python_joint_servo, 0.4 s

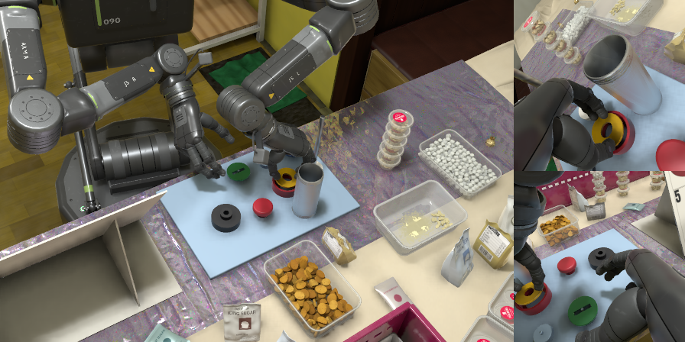R joints 89 3 -102 121 17 -100 162, 425 128 67, 36 63 -69, 87 -49 0, 81, tips 15 -1 124, 24 95 125, 6 95 125, -10 40 66, -21 39 59. L joints 116 35 -116 106 80 -103 154, 494 248 54, -1 0 -100, -8 -100 0, 30, tips 16 -26 124, 23 -68 124, 7 -75 126, -10 -43 56, -22 -42 51. Torso joints 151. Base. Camera 1321 -131 1139, -60 23 -77, 29 96 6
right.servo_j([1.559, 0.061, -1.784, 2.112, 0.302, -1.754, 2.826])
right.gripper.move(0.081)
right.move_thumb(0.015, -0.001, 0.124)
right.move_index(0.024, 0.095, 0.125)
right.move_middle(0.006, 0.095, 0.125)
right.move_ring(-0.010, 0.040, 0.066)
right.move_little(-0.021, 0.039, 0.059)
left.servo_j([2.018, 0.618, -2.026, 1.855, 1.393, -1.803, 2.686])
left.gripper.move(0.030)
left.move_thumb(0.016, -0.026, 0.124)
left.move_index(0.023, -0.068, 0.124)
left.move_middle(0.007, -0.075, 0.126)
left.move_ring(-0.010, -0.043, 0.056)
left.move_little(-0.022, -0.042, 0.051)
torso.move(0.151)
base.move(0.000, 0.000, 0.000)

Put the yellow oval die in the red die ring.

right.gripper.move(0.082)
right.move_thumb(0.015, -0.002, 0.124)
right.move_ring(-0.010, 0.040, 0.067)
left.servo_j([2.002, 0.613, -2.027, 1.843, 1.387, -1.796, 2.693])
left.gripper.move(0.016)
left.move_thumb(0.016, -0.033, 0.122)
left.move_index(0.023, -0.067, 0.124)
left.move_middle(0.006, -0.068, 0.123)
left.move_little(-0.021, -0.042, 0.051)
